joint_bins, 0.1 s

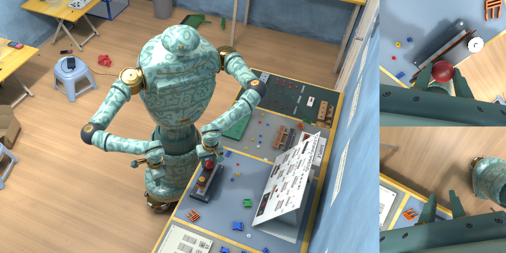R joints 83 54 -72 108 119 -118 1, 492 -267 118, 0 0 -100, -100 -1 0, 27. L joints 112 4 -105 80 130 -93 93, 512 -26 145, 0 0 -100, -14 -99 0, 42. Torso joints 246. Base. Camera 1426 -498 1479, -63 26 -73, 38 93 1

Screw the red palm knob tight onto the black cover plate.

128 128 128 128 128 128 128 63 122 129 136 128 124 120 90 74 128 128 128 128
